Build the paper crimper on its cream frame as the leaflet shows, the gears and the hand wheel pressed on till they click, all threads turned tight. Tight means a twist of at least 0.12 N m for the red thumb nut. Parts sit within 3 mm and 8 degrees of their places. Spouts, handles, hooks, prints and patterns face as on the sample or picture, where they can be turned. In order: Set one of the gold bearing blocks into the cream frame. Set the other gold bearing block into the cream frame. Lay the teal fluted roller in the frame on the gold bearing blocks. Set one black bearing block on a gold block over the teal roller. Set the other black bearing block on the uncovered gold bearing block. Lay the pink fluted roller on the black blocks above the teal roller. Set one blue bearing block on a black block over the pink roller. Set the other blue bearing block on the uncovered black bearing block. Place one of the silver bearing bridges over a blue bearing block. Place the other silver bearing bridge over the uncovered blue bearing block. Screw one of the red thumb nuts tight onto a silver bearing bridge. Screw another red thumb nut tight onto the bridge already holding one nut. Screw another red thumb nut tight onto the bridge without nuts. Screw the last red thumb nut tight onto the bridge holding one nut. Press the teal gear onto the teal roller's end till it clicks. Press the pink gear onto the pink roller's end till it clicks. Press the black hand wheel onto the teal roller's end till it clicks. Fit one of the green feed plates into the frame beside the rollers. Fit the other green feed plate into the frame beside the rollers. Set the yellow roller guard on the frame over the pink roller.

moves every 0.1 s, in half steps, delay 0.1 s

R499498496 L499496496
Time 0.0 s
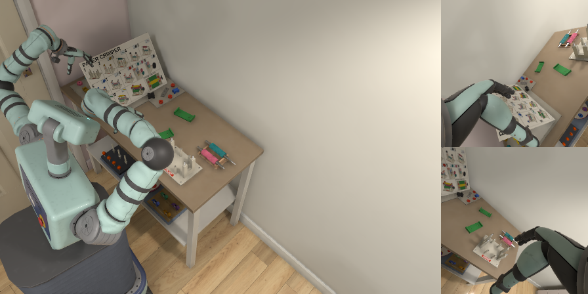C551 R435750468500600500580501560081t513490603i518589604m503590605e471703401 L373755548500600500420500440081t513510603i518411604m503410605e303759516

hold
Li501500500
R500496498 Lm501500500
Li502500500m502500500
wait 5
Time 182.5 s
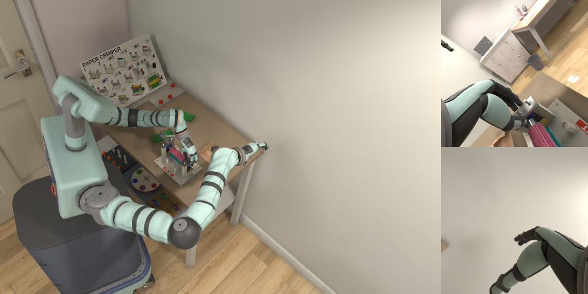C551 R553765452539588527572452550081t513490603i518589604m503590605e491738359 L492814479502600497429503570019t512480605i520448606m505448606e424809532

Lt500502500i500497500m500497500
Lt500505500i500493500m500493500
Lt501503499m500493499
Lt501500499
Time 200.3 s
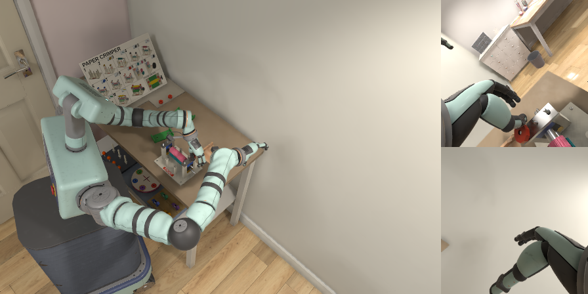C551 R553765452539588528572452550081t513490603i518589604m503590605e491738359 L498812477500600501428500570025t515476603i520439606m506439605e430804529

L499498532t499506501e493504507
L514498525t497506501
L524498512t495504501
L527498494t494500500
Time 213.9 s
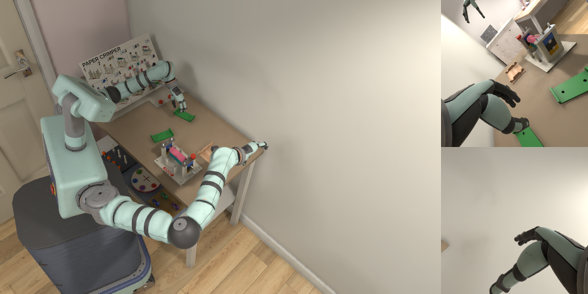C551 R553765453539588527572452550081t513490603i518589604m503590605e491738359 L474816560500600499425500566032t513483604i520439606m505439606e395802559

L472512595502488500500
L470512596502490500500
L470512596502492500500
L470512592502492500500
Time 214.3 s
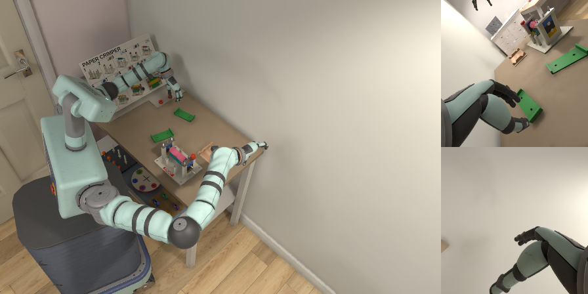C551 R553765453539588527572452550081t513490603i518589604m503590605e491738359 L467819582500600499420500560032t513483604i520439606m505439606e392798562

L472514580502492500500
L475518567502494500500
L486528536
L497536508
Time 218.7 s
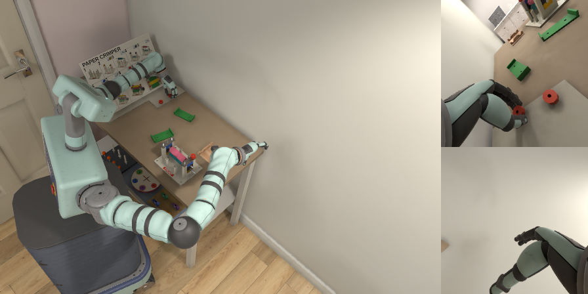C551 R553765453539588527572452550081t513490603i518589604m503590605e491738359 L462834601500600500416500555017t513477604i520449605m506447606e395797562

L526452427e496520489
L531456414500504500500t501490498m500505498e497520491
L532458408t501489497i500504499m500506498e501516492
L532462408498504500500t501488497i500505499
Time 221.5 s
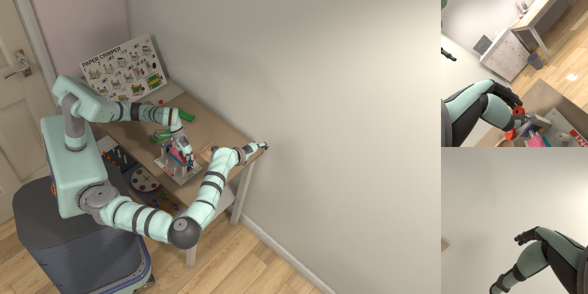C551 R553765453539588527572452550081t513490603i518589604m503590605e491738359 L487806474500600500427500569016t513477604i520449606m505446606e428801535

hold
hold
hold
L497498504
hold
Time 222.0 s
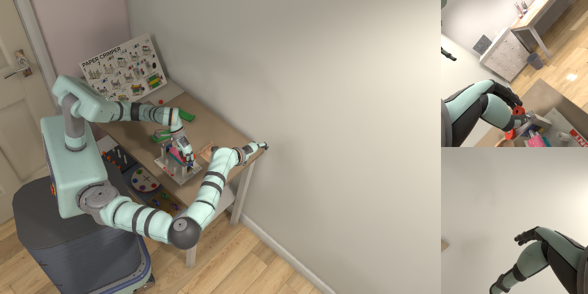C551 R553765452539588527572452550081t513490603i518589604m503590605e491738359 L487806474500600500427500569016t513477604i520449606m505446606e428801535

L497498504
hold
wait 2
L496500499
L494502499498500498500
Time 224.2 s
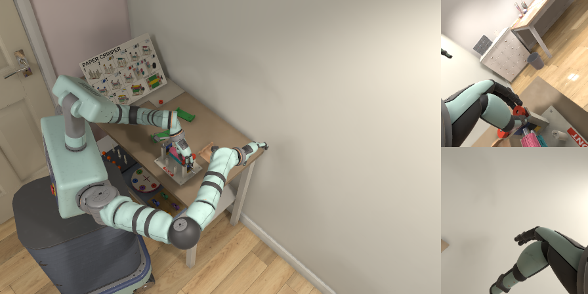C551 R553765452539588527572452550081t513490603i518589604m503590605e491738359 L487811474502600500427502569019t513479605i520448606m505445606e425806534

Lt500503500i500497500m500497500
Lt500506500i500491500m500494500
Lt500504500
Lt500501500m500497499
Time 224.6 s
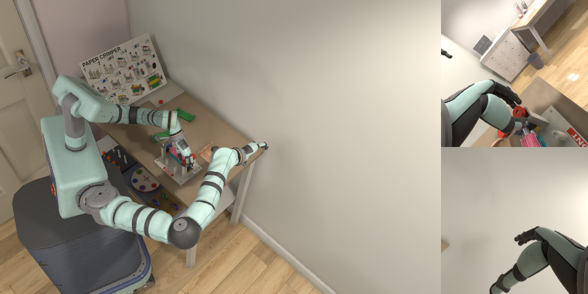C551 R553765452539588527572452550081t513490603i518589604m503590605e491738359 L487811474502600500427502569028t512482605i520442606m505441606e425806534

hold
L500500500
L505502497500502502500
L512502498501502504500
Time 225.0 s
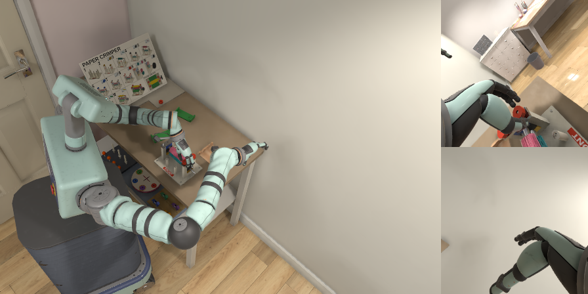C551 R553765452539588527572452550081t513490603i518589604m503590605e491738359 L487812474502600500428501569031t512482605i520438606m505439605e425806534

L524500504
L527498498
L527498486i499501500
L516498474t501495499
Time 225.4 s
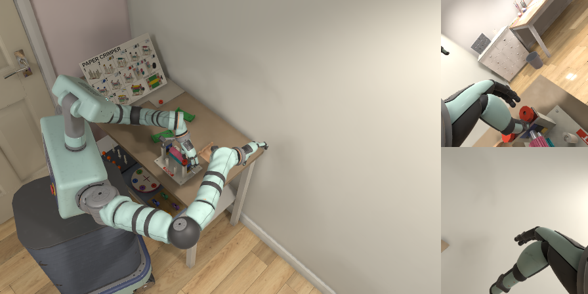C551 R553765453539588527572452550081t513490603i518589604m503590605e491738359 L492812474500600501428499569036t511487605i520438606m505439605e428804532

L503496468t503494499
L487496469t506493500
L471496479t508496500
L464498496t508501501
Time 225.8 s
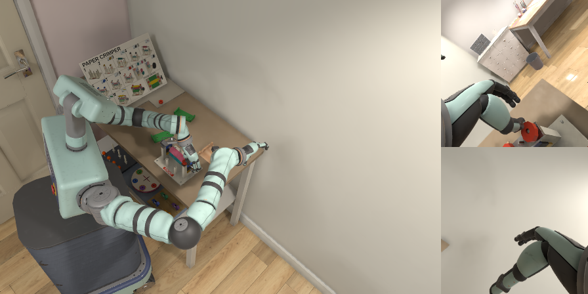C551 R554765452539588527572452550081t513490603i518589604m503590605e491738359 L493812468500600501428499570026t509477603i520439606m505439605e431803528

L465498516t505504501e481516515
L477498529t503505501
L495498532t500505501
L510498526t498505501
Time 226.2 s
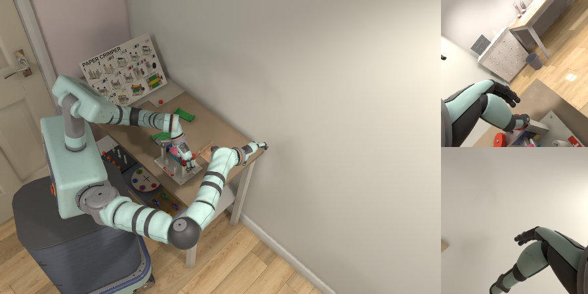C551 R553765452539588527572452550081t513490603i518589604m503590605e491738359 L488812472500600500428500569028t518480604i520439606m505439605e427806531

L520498515t496504501
L526496502t495501500
L527496486t494498500
L519498473t496494499
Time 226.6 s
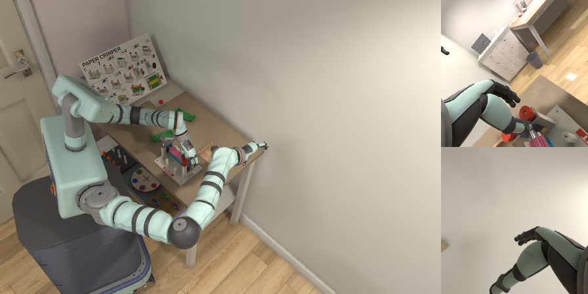C551 R553765453539588527572452550081t513490603i518589604m503590605e491738359 L493812474500600500428499569038t512490605i520439606m505439605e429804531

L506496466t499492499
L487496467t504491499
L471496477t507492500
L465496494t510498501e487514504
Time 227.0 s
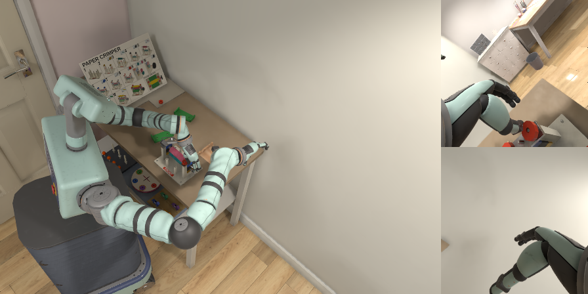C551 R554765452539588527572452550081t513490603i518589604m503590605e491738359 L492812468500600501428499570025t508476603i520439606m505439605e431804529

L465498514t508503501
L477498529t505506501
L492500533t502507501
L508498528t499507501
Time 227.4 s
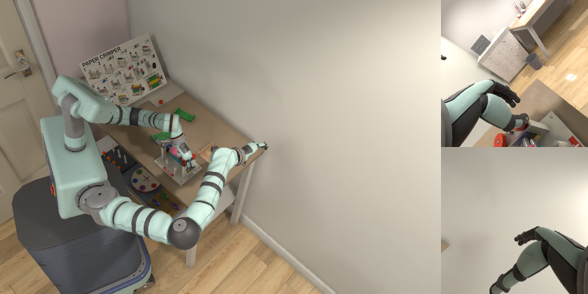C551 R553765452539588527572452550081t513490603i518589604m503590605e491738359 L488812472500600500428500569027t519479604i520439606m505439605e427806532

L522498516t496506501
L528498501t495503500
L527496484t494498500
L517496472t496494499
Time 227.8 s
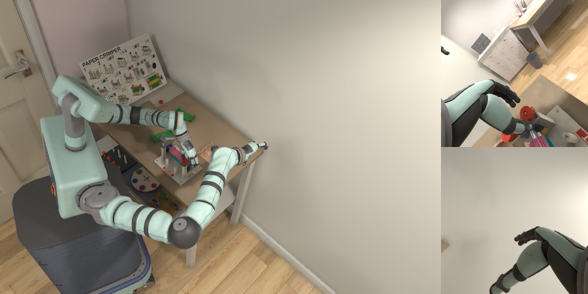C551 R553765453539588527572452550081t513490603i518589604m503590605e491738359 L492812474500600500428499569039t514491605i520439606m505439605e428805532

L504496466t499490499
L487496469t504490499
L471496479t508492500e495512493
L465496494t510498501
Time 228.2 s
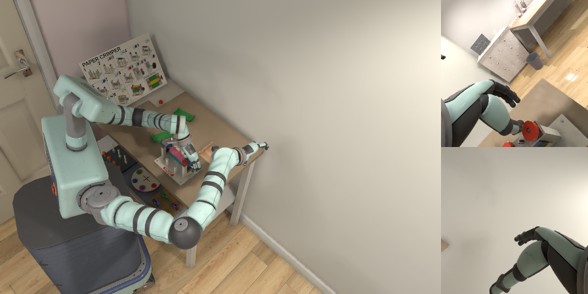C551 R554765452539588527572452550081t513490603i518589604m503590605e491738359 L493812469500600501428499570027t506478603i520439606m505439605e431804528

L465498512t508503502
L475500526t505506502
L492500533t501507501
L508498528t499506501
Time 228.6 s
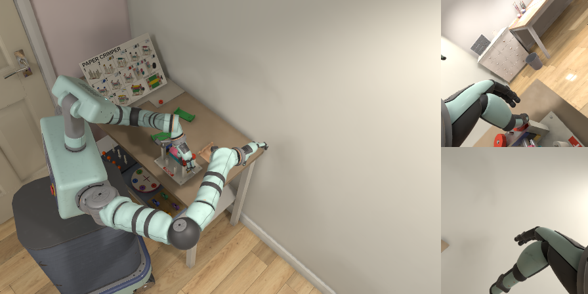C551 R553765452539588527572452550081t513490603i518589604m503590605e491738359 L488812471500600500428500569026t518478604i520439606m505439605e428806531

L522498516t496505500
L528498501t495502500
L527496484t494498500
L517496472t496494500
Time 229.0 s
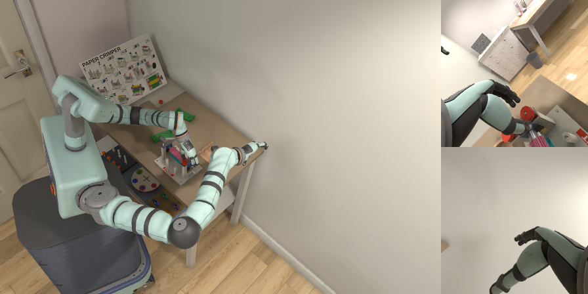C551 R553765453539588527572452550081t513490603i518589604m503590605e491738359 L492812474500600501428499569038t514490605i520439606m505439605e428805532

L504496466t500492500
L487496469t504491499
L471496479t508492500e495512493
L465496494t511498500
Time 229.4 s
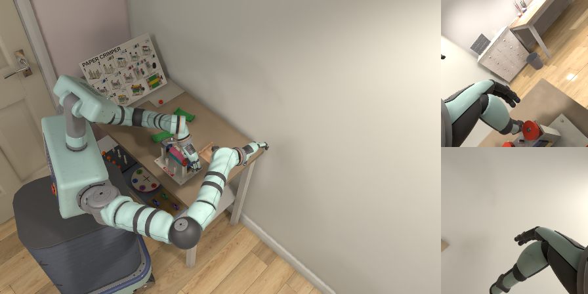C551 R554765452539588527572452550081t513490603i518589604m503590605e491738359 L493812469500600501428499570026t505478603i520439606m505439605e431804528

L465496512t509504501
L475498526t505506501
L493498531t501507501
L509498528t499507501
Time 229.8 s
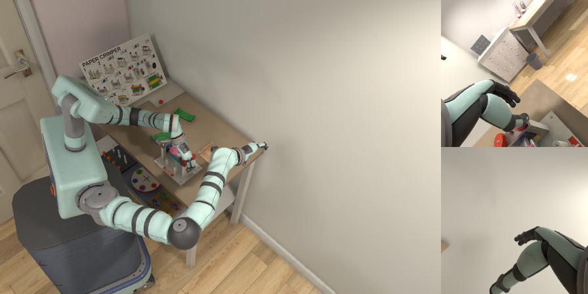C551 R553765452539588527572452550081t513490603i518589604m503590605e491738359 L487812471500600500428500569026t518478604i520439606m505439605e427806531

L522498516t495507501
L528498505500500500500t493506501
L530498493t488503501
L523500482t485498500
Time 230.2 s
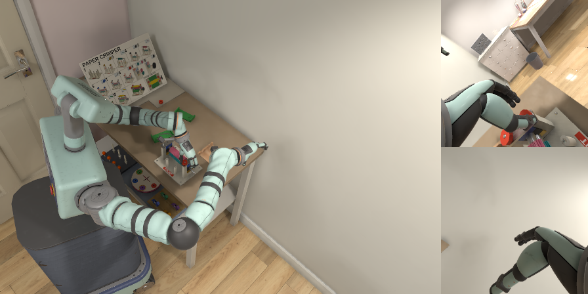C551 R553764452539588528572452550081t513490603i518589604m503590605e491738359 L491812473500600500428500569039t527490604i520439606m505439605e428805532

L512500476t481491500
L498498477t480484500
L485498483t481477499e497510493
L476498496t486473498
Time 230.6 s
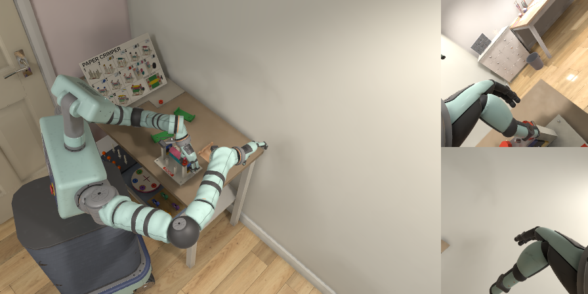C551 R553765453539588527572452550081t513490603i518589604m503590605e491738360 L491812468500600500427500569047t515499605i520439606m505439605e430805528

L476498510t488471497
L484498522t492473496
L495498528t494477495
L512498524t494482495
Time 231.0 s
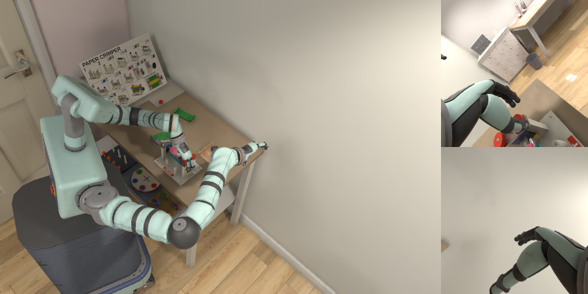C551 R553764452539588527572452550081t513490603i518589604m503590605e491738359 L487812472500600500428500569028t513480604i520439606m505439605e427806532

L528498517
L535498506t488488496
L538498492
L534500481t483483495
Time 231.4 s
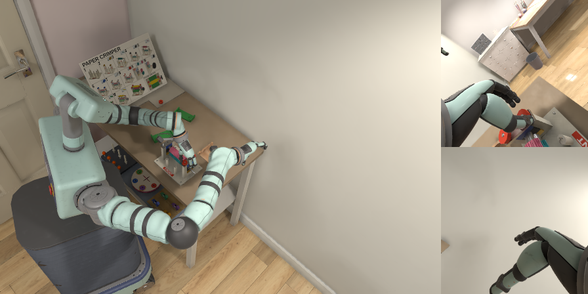C551 R552764452540588527572452550081t513490603i518589604m503590605e491738359 L490812473500600500428500569036t523487605i520439606m505439605e428805532

L522500475t480476494e515500474
L506500477t480470494e507504481
L491498482t480464493e499506494
L483498491t483461491
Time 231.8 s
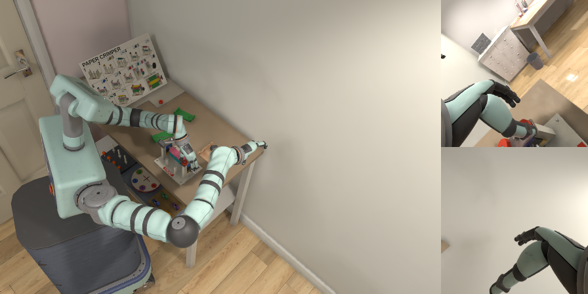C551 R552764453539588527572452550081t513490603i518589604m503590605e491738360 L491812469500600500427500569046t515497605i520439606m505439605e430805528

L483498507t488460490
L489498518t493462489
L500498524t495466489
L506498523
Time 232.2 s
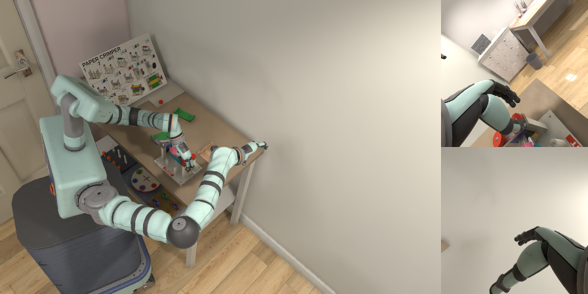C551 R553764453539588527572452550081t513490603i518589604m503590605e491738359 L486812472500600500427500569028t509479604i520439606m505439605e427806531

L505498519t493476490
L504496513500478500500t491480491
L507496507500434500500t490485493e502498500
L510496504500430498500t490488494e507496493
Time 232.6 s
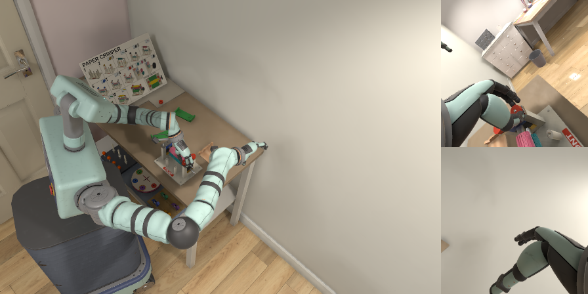C551 R553765452539588527572452550081t513490603i518589604m503590605e491738359 L485812475499600500418500558018t513470602i520439606m505439605e425806534

L508494503500464498500t490491495e507496495
Lt490492496
Lt491494497
Lt491495497
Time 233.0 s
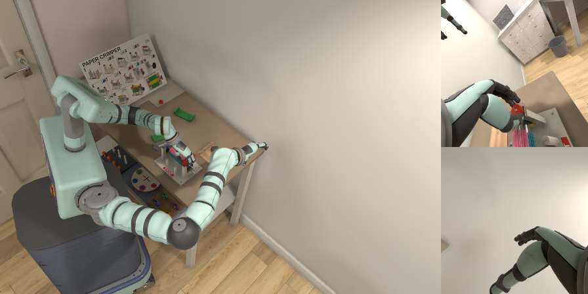C551 R553765452539588527572452550081t513490603i518589604m503590605e491738359 L486812474500600500407500536021t511472602i520439606m505439605e426806534

L503496505500476500500t492496498
L503496505500434500500t492498498
L501494504500430498500t493499499e524484480
L500494500500462498500t497501500
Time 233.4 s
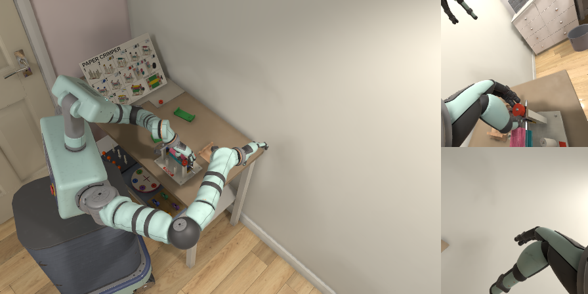C551 R553765453539588527572452550081t513490603i518589604m503590605e491738359 L487812475500600500400500501021t503473601i520439606m505439605e429804531

Lt500503501
L496496499t502504501
Lt506506502
Lt508507502
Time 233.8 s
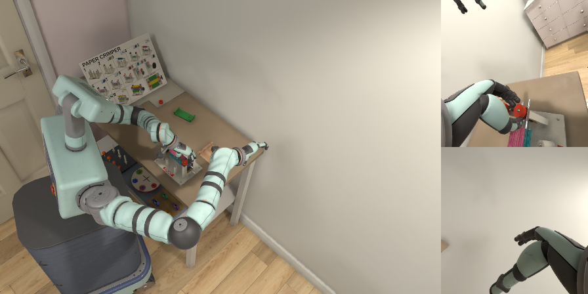C551 R553765452539588527572452550081t513490603i518589604m503590605e491738359 L487812475500600500400500496025t504476602i520439606m505439605e430803531

Lt507505502
L496498499t505503501
hold
hold
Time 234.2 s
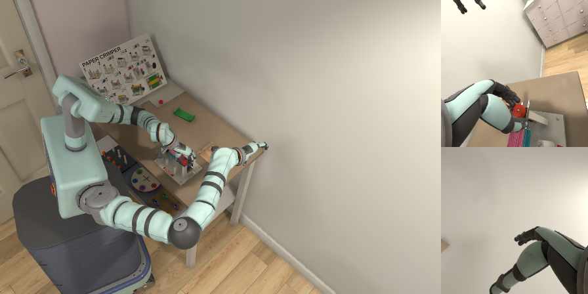C551 R553765452539588527572452550081t513490603i518589604m503590605e491738359 L487812475500600500400500496031t512482605i520439606m505439605e430803531

hold
Lt500494500i500506500m500505500
hold
Li500506500
Lt500495500i500506500m500505500
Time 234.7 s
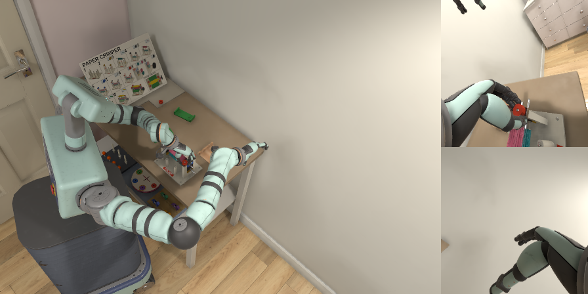C551 R553765452539588527572452550081t513490603i518589604m503590605e491738359 L487812475500600500400500496022t513477605i520444606m505443605e430803531

Lt500496500i500501500m500505500
Lt500498500m500499500
Lt501490497i499507498m500504498
Lt502480493i499513496m499509496
Lt502480492m499511496
Lt502480492i498513496m499511496
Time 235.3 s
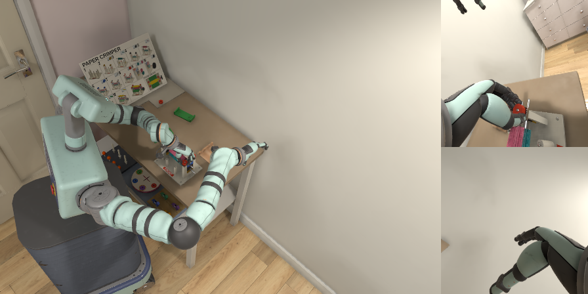C551 R553765452539588527572452550081t513490603i518589604m503590605e491738359 L487812475500600500400500497015t513474604i520447606m505445605e430803531

L496498501500520500500t502480492m500511496
L496498499500554502500t502481493m500510496
L496496499500576500500t501480493m500511496e479514517
L496496501500584500500t501477491i498514495m500512495
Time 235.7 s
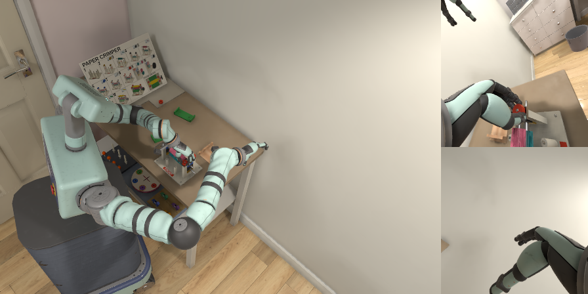C551 R553765452539588527572452550081t513490603i518589604m503590605e491738359 L487812475499600500403499523014t515473604i520447606m505446605e428804533

L496496499500584500500t499474489i498516494m500512495e491506507
L496496499500584500500t497474488i498517493
L494496497498566500500
L494496497498532500500t494474488
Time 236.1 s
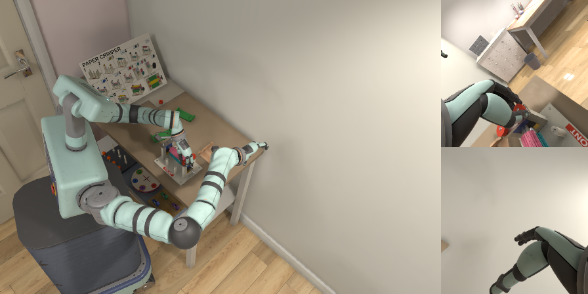C551 R553765452539588527572452550081t513490603i518589604m503590605e491738359 L487812475500600500434499575012t520472604i521447606m505448604e426805535

hold
L496496499500502500500t492475488i496514494
hold
hold
L496496499500528500500t490475488e508498489
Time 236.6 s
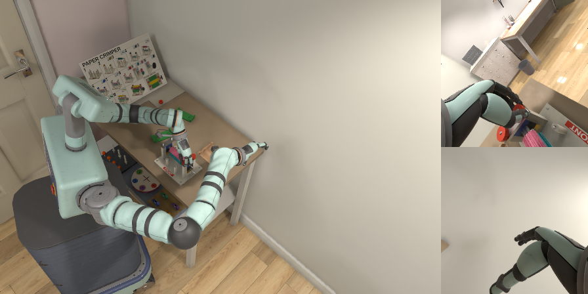C551 R553765452539588527572452550081t513490603i518589604m503590605e491738359 L487812475500600500440500580011t520471604i520448605m504448604e426805535

L496496499500552500500
L496496497500538500500
L496496499500514500500t488475488m501511495
L496496499
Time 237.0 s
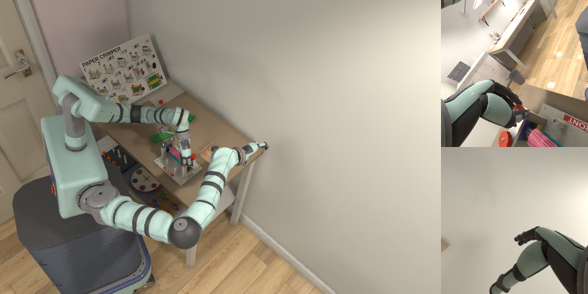C551 R553765453539588527572452550081t513490603i518589604m503590605e491738359 L487812475500600500462500592010t520471604i520449605m504448604e428803533

hold
Lt492480491i499511496m501508496
Lt496493498i500504499m501503499
Lt500501500i500499500m500499500
Lt499501500i499498500
Lt499502500i499498500m500497500
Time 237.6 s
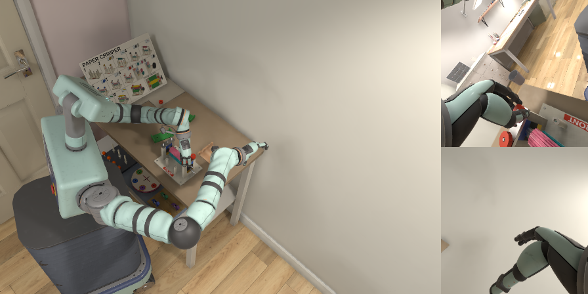C551 R553765452539588527572452550081t513490603i518589604m503590605e491738359 L487812475500600500462500593014t522473604i520447605m504448604e428803533

Lt498502500i499498500m500497500
Lt497506500i500495500m500493500
Lt494509500i500494500m501491500
Lt494508500m501494500
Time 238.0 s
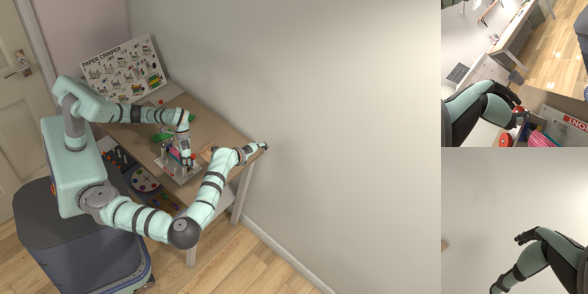C551 R553765452539588527572452550081t513490603i518589604m503590605e491738359 L487812475500600500462500593024t519478604i520442605m504441604e428803533

Lt495504500i500497500m502498500
Lm501501501
Lt498500501
hold
hold
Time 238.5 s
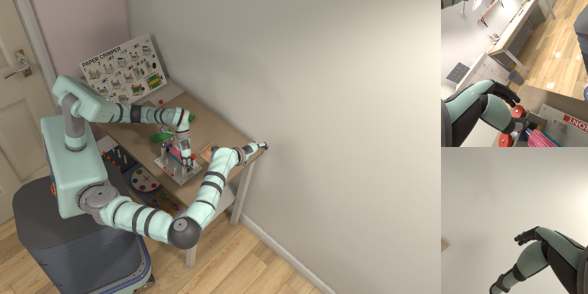C551 R553765452539588527572452550081t513490603i518589604m503590605e491738359 L487812475500600500462500593031t513483605i520439605m505439605e428803533

L498470502i500499500
L499442506500496500500
L509428522500488500500
L517422541498482500500e512452522
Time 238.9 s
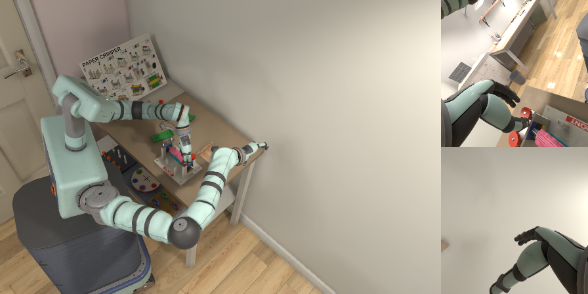C551 R553765452539588527572452550081t513490603i518589604m503590605e491738359 L487804476500600500460500592031t513482605i520439605m505439605e430799535

L523422555498478500500
L525426559498476498500
L523430555498478498500
L520436548498482500500
